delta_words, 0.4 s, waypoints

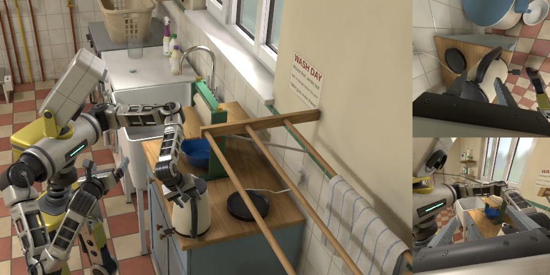R -282 910 1211, 19 7 98, 92 -35 -15, 110. L -25 1127 1294, 38 88 30, -89 44 -15, 60. Camera 1337, 2 55 84, 100 -3 0

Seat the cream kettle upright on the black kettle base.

R right 0 L right 26 down 57 away 22 tipaway 0
